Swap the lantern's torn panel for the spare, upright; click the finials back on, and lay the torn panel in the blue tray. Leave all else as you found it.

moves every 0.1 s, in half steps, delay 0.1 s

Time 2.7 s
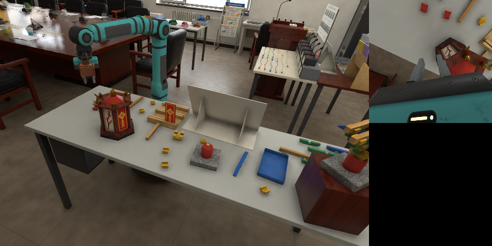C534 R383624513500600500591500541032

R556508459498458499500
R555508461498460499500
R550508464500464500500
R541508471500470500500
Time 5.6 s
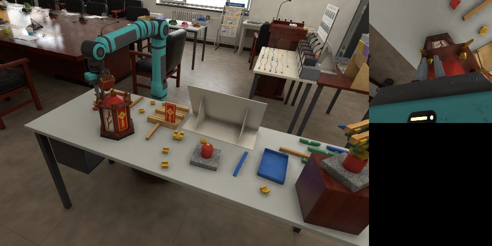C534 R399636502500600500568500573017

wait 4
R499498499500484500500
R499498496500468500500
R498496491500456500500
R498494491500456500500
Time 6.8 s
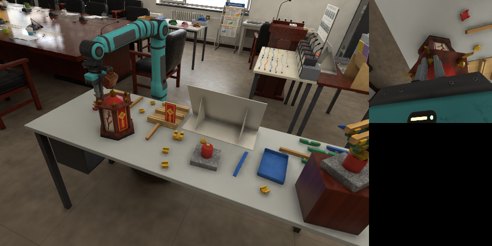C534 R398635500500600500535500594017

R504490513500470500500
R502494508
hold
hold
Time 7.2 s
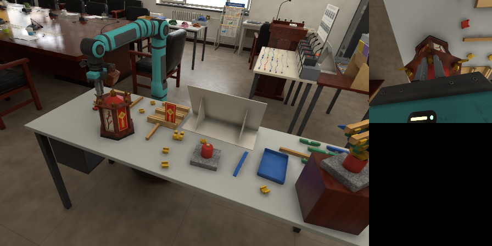C534 R399634502500600500519500598017

hold
R498474502500506500500
R491454504500514500500
R467450511500528500500
R444464515500538500500
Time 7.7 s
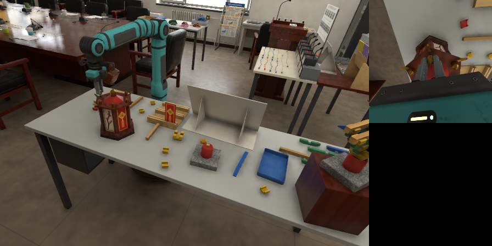C534 R398630502500600500522500598017

R424484518500546500500
R418498519501548502500
R422514520501548502500
R429530519501548502500
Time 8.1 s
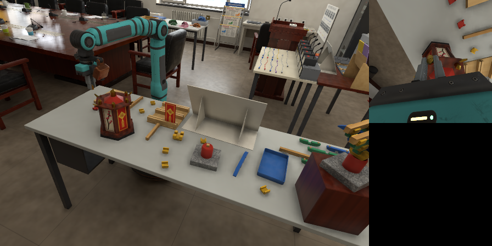C534 R386626504501600500546500589017

R439546516500548500500
R449560514500548500500
R462570511498548501500
R470576509500548503500
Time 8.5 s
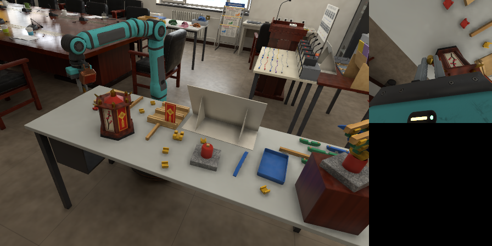C534 R375634507501600500570499572017

R481580507500548503500
R485580506500548500500
R490580505500548500500
R491582504500548500500
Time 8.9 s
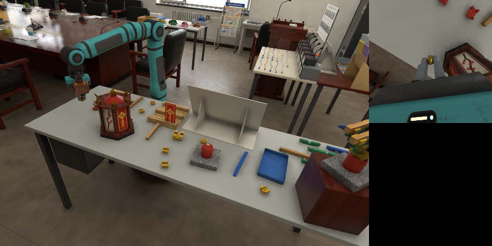C534 R370648508500600500588500548017

R497582503499548502500
R497582501499546502500
R499582502499546502500
R502582502500546500500
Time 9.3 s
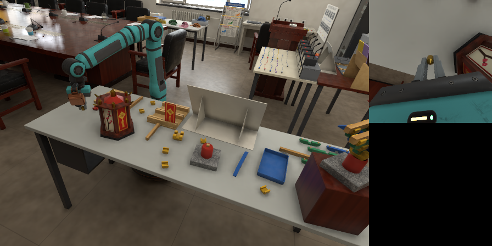C534 R368663508500600500598500520017

R502582502500536500500
R502576502498524500500
R502560502498512500500
R502540502
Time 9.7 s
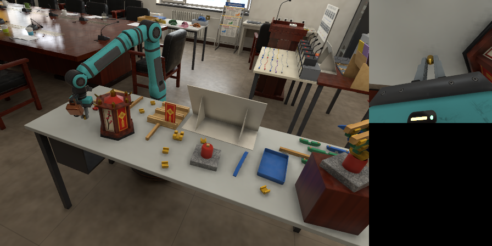C534 R368678508500600500600500497017

R502520502
hold
hold
hold
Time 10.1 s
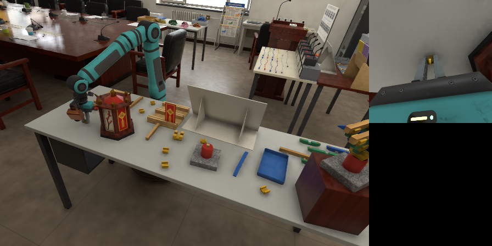C534 R368684508500600499600500495017

hold
hold
R502498502500500502515
hold
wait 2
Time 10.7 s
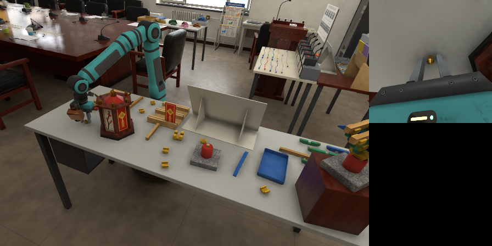C534 R368684508500600499600500495032

R502482502
R502456502
R504422500500502500500
R504392498500506500500
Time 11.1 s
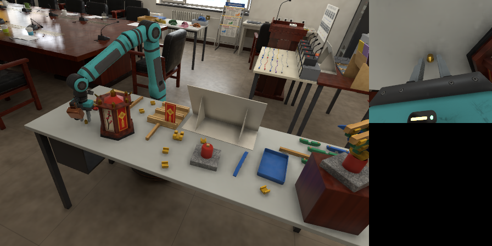C534 R368680508500600499600500495032

R510374495500510500500
R516364493500510500500
R525364486500510500500
R534368479500510498500
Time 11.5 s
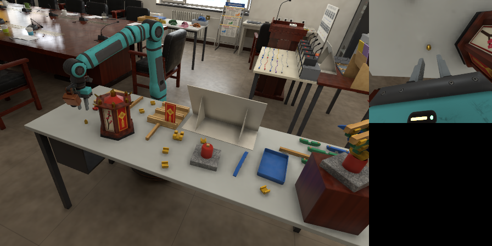C534 R370658507500600499599500490032

R547378469500510500500
R563388460500510500500
R580404448502512500500
R591424437500512498500
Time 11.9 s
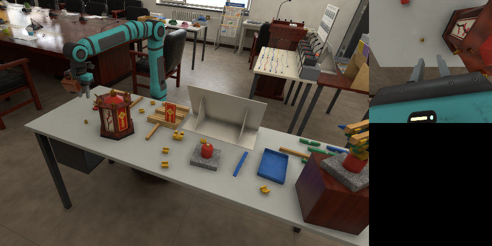C534 R378638501499600499599501484032

R600444432500510498500
R605456430500510498500
R595468437500508500500
R575484450500508500500
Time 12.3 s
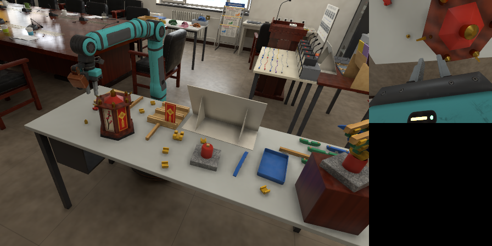C534 R395627489500600500597500477032

R548498468
R525502485
hold
hold
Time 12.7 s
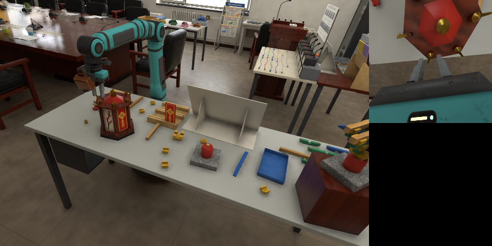C534 R403627484499600500597501475032

hold
R502520501
R502540501
R502552501
R501544502
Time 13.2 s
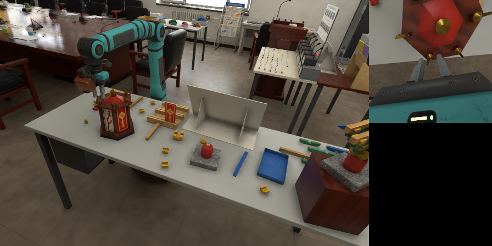C534 R404630484500600500597500475032

R501526502
hold
hold
hold
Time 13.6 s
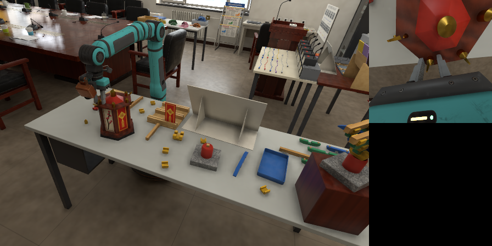C534 R403636484500600500597500475032

R502498501500500500468
hold
hold
hold
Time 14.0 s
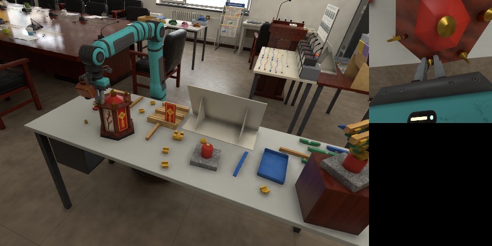C534 R403636484500600500597500475017

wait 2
R504498499500516500500
R505498497500532500500
R509496495500544500500
R509494495500546500500
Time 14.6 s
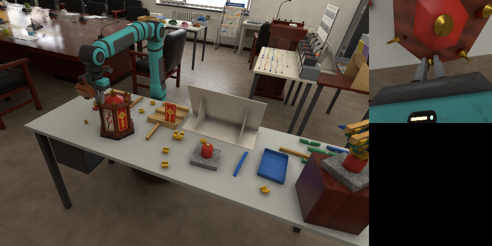C534 R404636483500600500594500467017

R507490497498546501500
R503488501498544501500
R497486507500544500500
R494486512500542500500
